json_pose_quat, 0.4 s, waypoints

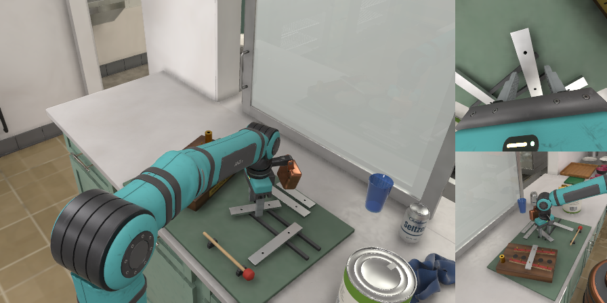R 605 150 41, 0 1 -100, 53 85 1, 53. Camera -77 -397 865, 58 56 -59, 70 -71 1
{"arm": {"position": [0.605, 0.150, 0.041], "rotation": [0.001, 0.274, 0.962, 0.004], "gripper": 0.053}}

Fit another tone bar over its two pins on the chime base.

{"arm": {"position": [0.605, 0.150, 0.038]}}
